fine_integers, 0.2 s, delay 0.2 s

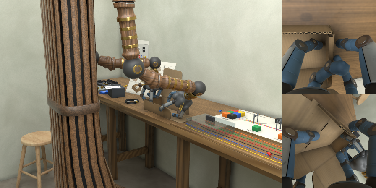R 494 -65 51, -5 81 -58, 2 59 81, 66, tips 0 -44 176, 75 0 179, 0 42 179, -96 -4 179. L 493 152 33, 0 12 -99, -74 67 8, 0, tips 0 36 178, 31 -4 182, 1 28 108, -30 0 179. Base. Camera -650 -1582 594, 51 83 -23, 85 -52 -1
49386,-6455,5084,19,-27470,-14058,6650,0,-4433,17633,7537,-48,17938,-26,4177,17905,-9636,-412,17949,49293,15216,3274,-12445,28292,1700,0,0,3631,17822,3113,-388,18163,61,2836,10784,-3045,3,17930,0,0,0

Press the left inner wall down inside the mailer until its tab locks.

49349,-6250,4438,31,-27329,-14241,9261,0,-7024,18134,7510,-78,17939,-26,4187,17901,-9586,-409,17967,49164,15038,3568,-12461,28328,1607,23,0,3698,17864,3125,-390,18139,-110,2436,11892,-3301,-5,17983,-8,-6,1
